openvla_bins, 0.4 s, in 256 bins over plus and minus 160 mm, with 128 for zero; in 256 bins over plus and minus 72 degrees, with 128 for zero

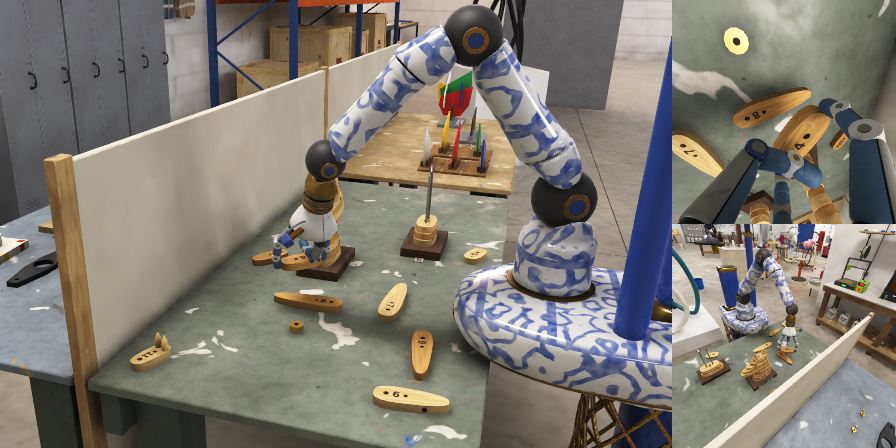R -61 83 1284, -17 79 59, -44 -60 67, 76, tips 0 29 102, 50 24 150, -49 24 150. Base. Camera 627, 3 -94 -35

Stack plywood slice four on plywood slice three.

174 94 152 127 171 144 110 128 128 128 128 128 128 128 128 128 128 128 128
